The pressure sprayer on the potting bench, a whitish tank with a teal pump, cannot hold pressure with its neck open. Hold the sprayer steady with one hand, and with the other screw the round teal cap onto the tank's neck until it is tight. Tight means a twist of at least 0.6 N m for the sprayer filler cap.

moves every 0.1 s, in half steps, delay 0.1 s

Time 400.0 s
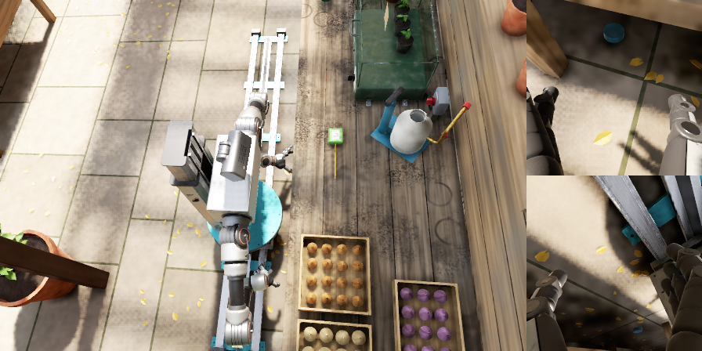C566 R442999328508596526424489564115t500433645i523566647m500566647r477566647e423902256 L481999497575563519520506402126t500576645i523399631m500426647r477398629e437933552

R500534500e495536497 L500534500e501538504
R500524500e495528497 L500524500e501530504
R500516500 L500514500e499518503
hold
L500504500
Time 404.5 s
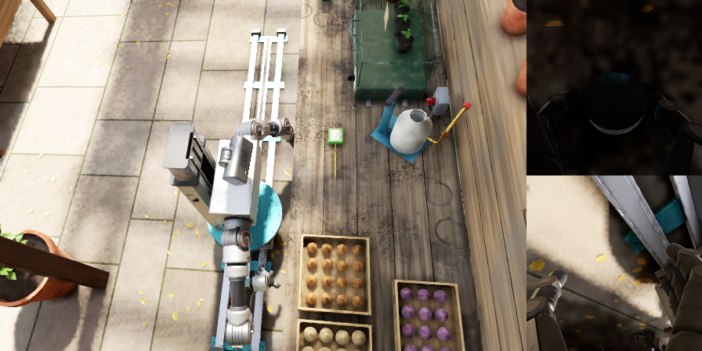C566 R442999328508596526424489564115t500433645i523566647m500566647r477566647e422911256 L551999515586547521519508402077t500549645i523398630m500455647r477397629e465961525

Lm500505500
Lt500505500i500499499m500501500
Lt500499500i500501500m500510499r500502502
Lt500492500i500503503m500520497r500506505
Lt500486499i500506505m500525495
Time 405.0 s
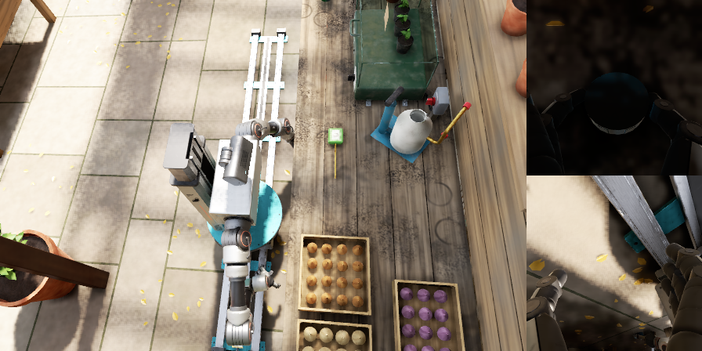C566 R442999328508596526424489564115t500433645i523566647m500566647r477566647e422911256 L551999515586547521520508402066t500545645i523401632m500462647r477398630e465961525

Li500506505r500506505
L497500499t500481498i500507505m500526494r500506505
L484492495r500506505
L465484491i500504503r500506505
L443482488m500526493r500506504
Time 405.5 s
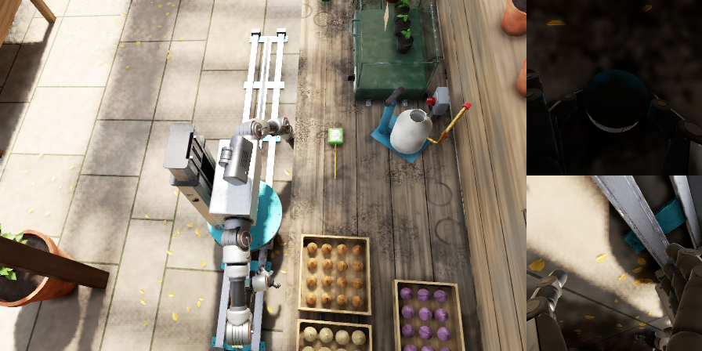C566 R442999328508596526424489564115t500433645i523566647m500566647r477566647e422911256 L549999514586547521519508402058t500542645i523412640m500466646r477406637e464960526

L425486483t500486498m500523494
L415492480t500488498m500520495r500503502
L413494481t500490499m500518496r500504502
L413492481m500517496r500504502e468496519
L413490481t500491500m500516497
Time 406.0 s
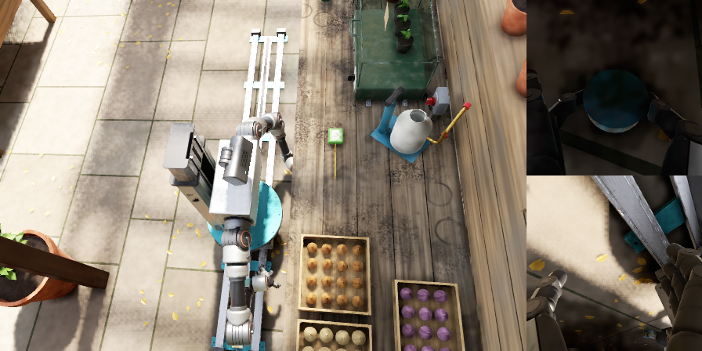C566 R442999328508596526424489564115t500433645i523566647m500566647r477566647e422911256 L527999509585547521520508402058t500542645i523411640m500466646r477413641e454958534

L414488483500502500500t500491499r500504502
L415484485499504503500r500504502
L415478486499506503500t500490499m500517497r500504502
L416474488499506503500r500504502
L419466491499506504500
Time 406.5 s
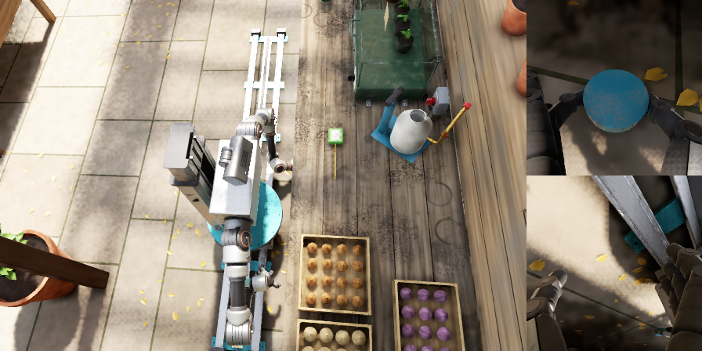C566 R442999328508596526424489564115t500433645i523566647m500566647r477566647e422911256 L501999504585549518516508402058t500542645i523411640m500466646r477419644e443954542

L420460495501508504500
L425452498501508502500t500491499m500515497r500502500
L431444502499506503500
L437438507499508504500t500492499m500514497r500501500
L441436512499508504500
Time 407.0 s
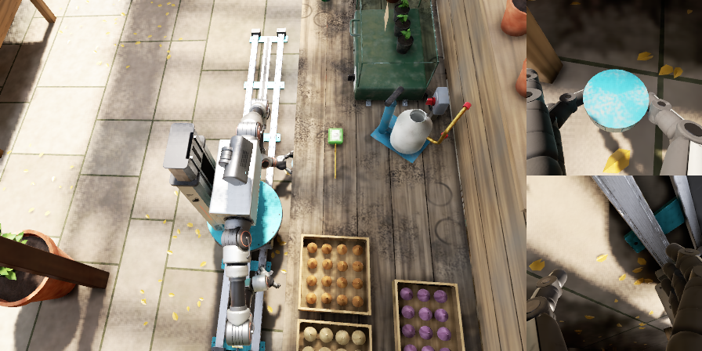C566 R442999328508596526424489564115t500433645i523566647m500566647r477566647e422911256 L482999504584553513510508401058t500542645i523411640m500466647r477422645e437946550

L449432517499508503500
L456432521499508503500e500438536
L465440522499506503500
L474450522501506502500
L482462517500504500500t500490499m500515497
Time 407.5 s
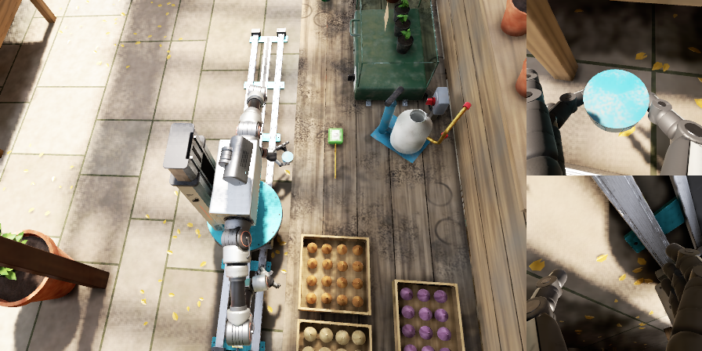C566 R442999328508596526424489564115t500433645i523566647m500566647r477566647e422911256 L469999509582556506502508400058t500542645i523411640m500467646r477422645e435926562

L487474513500502500500
L494488508500502500500
hold
hold
L500500500t500491499m500514497
L502502499500502500500
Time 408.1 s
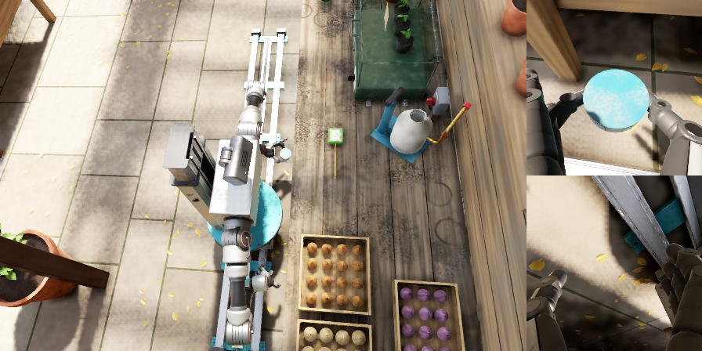C566 R442999328508596526424489564115t500433645i523566647m500566647r477566647e422911256 L468999511582556505501508400058t500542645i523411640m500467646r477422645e435922564

L507514496501510502500
L515526493501518502500
L520538489501526504500
L521548489501534504500
L524550490501538504500
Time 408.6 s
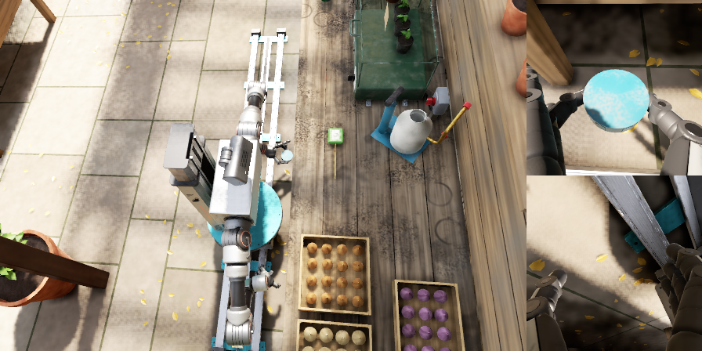C566 R442999328508596526424489564115t500433645i523566647m500566647r477566647e422911256 L470999509582558495488509401058t500542645i523411640m500467646r477422645e437923563

L523550488501538502500
L520548489502538499500
L518548492502538499500
L517546494500538500500
L517546494499538498500
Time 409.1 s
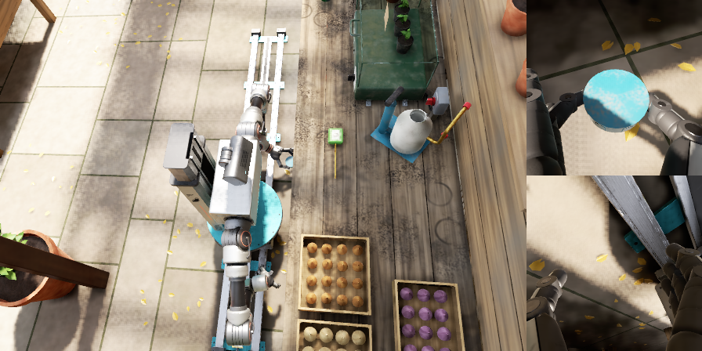C566 R442999328508596526424489564115t500433645i523566647m500566647r477566647e422911256 L476999506575558468454510412058t500542645i523411640m500467646r477422645e441927561

L515546495501536497500
L515544495501536496500
L511542496498536494500
L511542496498534494500e540534469
L509548495499522496500
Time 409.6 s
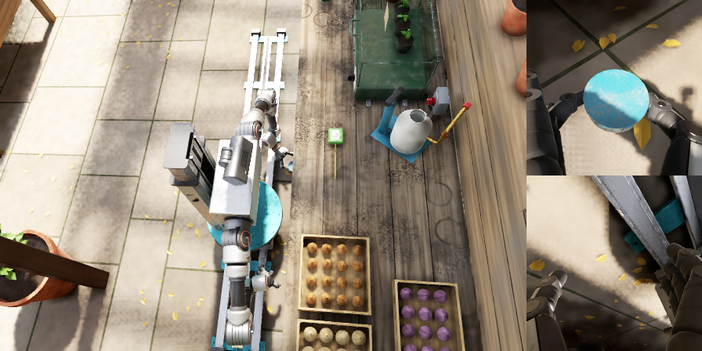C566 R442999328508596526424489564115t500433645i523566647m500566647r477566647e422911256 L480999504562554443427513433058t500542645i523411640m500467646r477422645e449934556

L509552495
L503544497
L502530499
L500516500
hold
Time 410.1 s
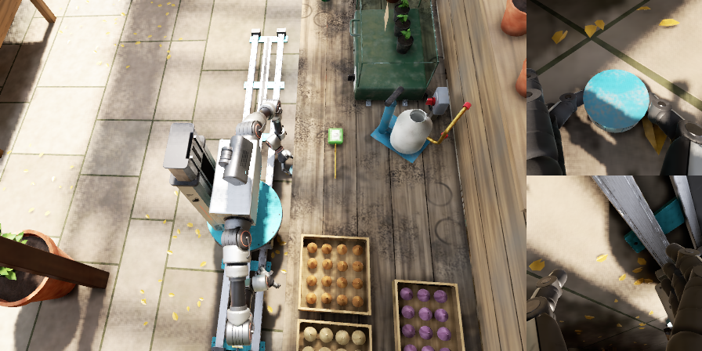C566 R442999328508596526424489564115t500433645i523566647m500566647r477566647e422911256 L482999503557552437421514440058t500542645i523411640m500467646r477422645e454945547

hold
Lt500492500m500511498
Lt500498502i500502501m500506500
Lt500511504i500503502m500492503r500502501
Lt500525503i500508504m500473503r500503502
Lt500529500i500512505m500470501
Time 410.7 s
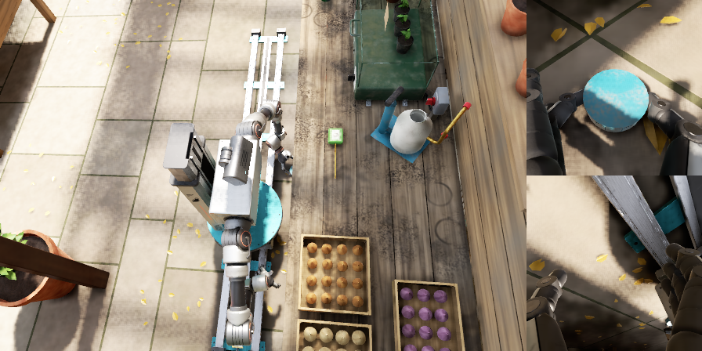C566 R442999328508596526424489564115t500433645i523566647m500566647r477566647e422911256 L482999503557553437421514440061t500543646i523413641m500464648r477423645e454945547

Lt500528497m500474498r500502501
Lt500519496i500506502m500486497
Lt500516495m500489497r500501500
Lt500516494
L495504497504500499500t500510495i500504500m500501499r500503500
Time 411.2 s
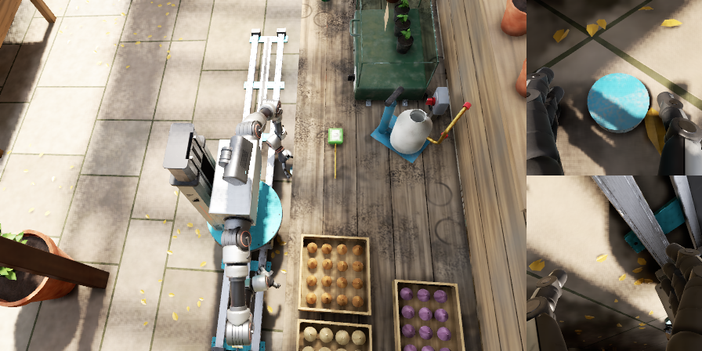C566 R442999328508596526424489564115t500433645i523566647m500566647r477566647e422911256 L482999503557552437421512440116t500564649i523425646m500431648r477426647e454945547

L495488497503490503500t500497497i500509500m500509500r500508500
L495468497499478511500t500492498i500512500m500512500r500512500
L499450496496460520500t500490499i500511500m500511500r500511500
L499446496493446528500t500493500i500511500m500511500r500511500
L499454496489438531500t500494500i500511500m500509500r500511500
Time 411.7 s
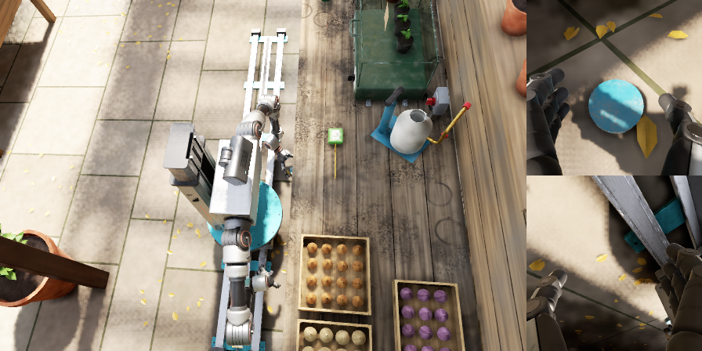C566 R442999328508596526424489564115t500433645i523566647m500566647r477566647e422911256 L482999503562558447432505427105t500562645i523438647m500440647r477438647e450938553

L501466496487436532500t500495500i500504500m500504500r500504500
L501474497485436530500t500494500i500504500m500503500r500504500e482480515
L502480499484436533500t500499501i500503500m500503500
L503486497484436535500t500485501i500512500m500511500r500511500
L501492497484436535500t500499499i500501500m500501500r500502500
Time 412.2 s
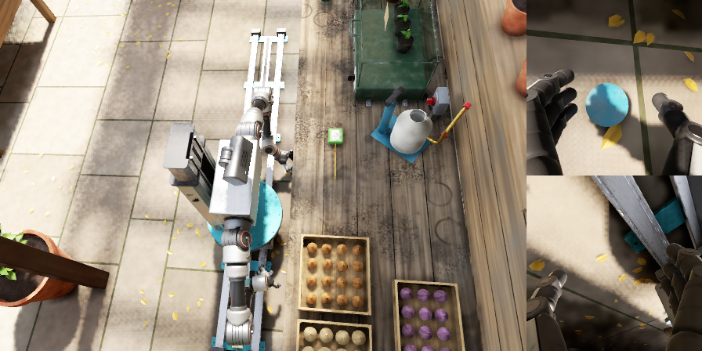C566 R442999328508596526424489564115t500433645i523566647m500566647r477566647e422911256 L482999502564574477488481403090t500556646i523447647m500448647r477447647e443930560

L504496499485438537500t500495499i500502500m500502500r500502500
L504498499486440539500t500503499i500496500m500496500r500496500
L504502499486440541500t500502499
L504508501487440542500
L504512501489442544500
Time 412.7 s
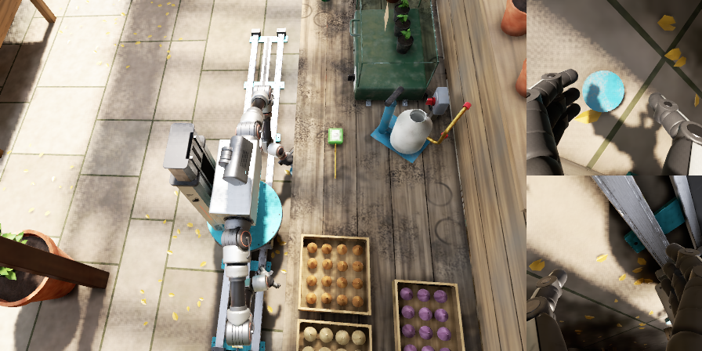C566 R442999328508596526424489564115t500433645i523566647m500566647r477566647e422911256 L482999502540591497551474418083t500552645i523450647m500451647r477450647e444928560

L504518501492444545500
L504530499493448542500
L504540501497456535500
L503548501499476522500
L501550502501492508500
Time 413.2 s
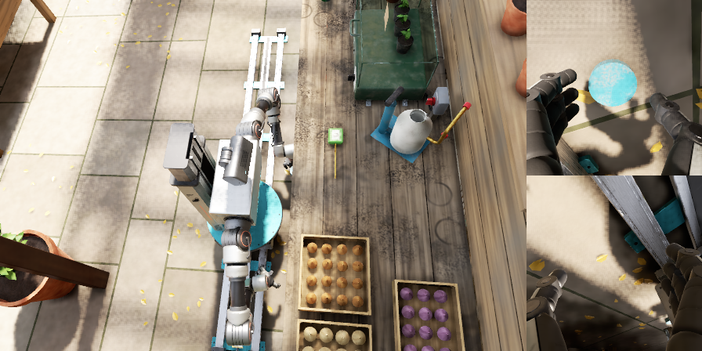C566 R442999328508596526424489564115t500433645i523566647m500566647r477566647e422911256 L482999502504600500590497456085t500553645i523449647m500450647r477449647e453932557

L500540500
L500528500
L500516500
hold
hold
